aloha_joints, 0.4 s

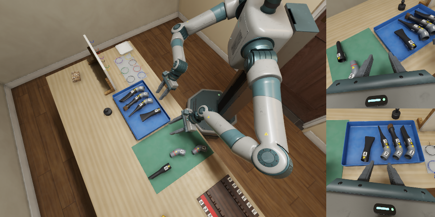R joints 62 -4 -86 99 -148 83 70, 546 242 86, 47 33 -82, 49 -87 -7, 51. L joints -6 93 -36 141 8 -58 -82, 441 477 97, 65 15 -74, 24 -97 1, 58. Torso joints 750. Camera 449 768 995, 6 -42 -90, -99 -12 -1
[-0.112, 1.630, -0.628, 2.464, 0.136, -1.013, -1.423, 0.46, 1.080, -0.062, -1.505, 1.720, -2.590, 1.450, 1.224, 0.40, 0.750]

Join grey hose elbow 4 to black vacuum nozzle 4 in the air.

[0.018, 1.936, -1.259, 2.457, -0.649, -0.768, -0.844, 0.46, 1.084, -0.178, -1.507, 1.579, -2.595, 1.426, 1.212, 0.40, 0.749]
